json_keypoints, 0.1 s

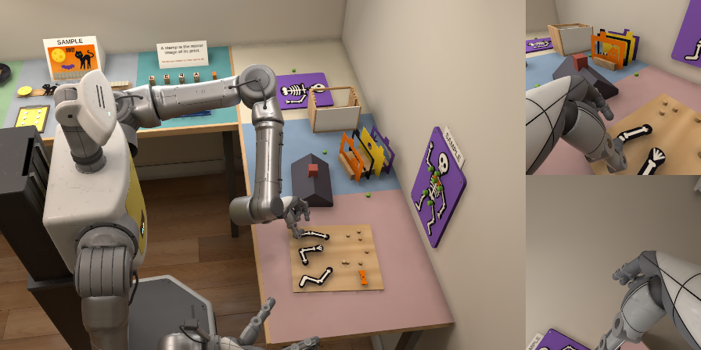R 434 -405 295, 84 54 3, 54 -84 0, 104, tips 9 -10 133, 25 112 135, 7 113 135, -11 113 131. L 574 -8 45, 53 -29 -80, -50 -86 -2, 18, tips 16 -27 122, 17 -75 124, 7 -47 80, -11 -43 71. Base. Camera 303 -826 1233, 12 65 -75, 98 -18 0
{"right": {"points": [332.9, -469.5, 291.4, 400.5, -352.7, 294.5, 467.3, -456.8, 294.5], "thumb": [8.8, -9.9, 133.1], "index": [24.9, 112.2, 134.9], "middle": [6.5, 112.7, 135.3], "ring": [-11.4, 113.1, 131.4]}, "left": {"points": [511.0, 26.5, 140.8, 564.5, -24.4, 44.3, 583.7, 8.6, 45.1], "thumb": [15.8, -26.6, 122.1], "index": [17.4, -74.9, 123.6], "middle": [6.6, -47.0, 80.0], "ring": [-10.7, -43.2, 71.3]}, "base": [0.0, 0.0, 0.000]}

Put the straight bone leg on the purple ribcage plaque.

{"right": {"points": [332.9, -469.5, 291.3, 400.5, -352.7, 294.4, 467.3, -456.8, 294.6]}, "left": {"points": [515.5, 22.9, 136.0, 569.7, -26.6, 39.5, 587.4, 3.9, 40.2], "thumb": [15.8, -29.6, 122.1], "index": [17.4, -70.9, 123.6], "middle": [6.6, -47.1, 80.2], "ring": [-10.7, -43.2, 70.6]}}
